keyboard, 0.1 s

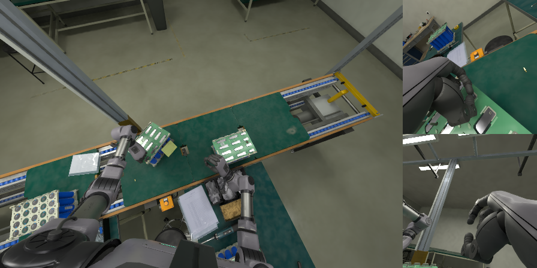R 16 722 132, -85 24 46, -4 -92 40, 7, tips 16 31 108, 22 62 109, 5 43 74, -11 40 66, -27 38 59. L -393 882 179, 1 100 0, -58 0 81, 0, tips 16 -38 108, 21 -53 109, 5 -45 63, -12 -43 56, -28 -40 51. Base. Camera 1829, 0 93 36, 100 0 0

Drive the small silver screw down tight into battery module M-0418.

L> r1 s1 e5
